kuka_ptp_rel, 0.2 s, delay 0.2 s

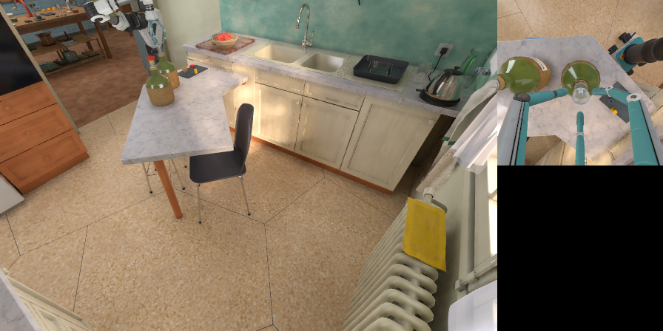R joints 130 51 -94 115 119 -101 -44, 506 -206 1100, 0 0 -100, -35 94 0, 56, tips 0 -34 199, 30 17 199, -29 17 199. Torso joints 275. Base. Camera 2306 -1116 1639, -51 52 -69, 72 69 -2

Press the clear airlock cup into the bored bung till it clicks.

PTP_REL {A1 -1.07, A2 0.53, A3 -0.34, A4 1.24, A5 -1.01, A6 1.01, A7 0.84}
GRIP(56.0)
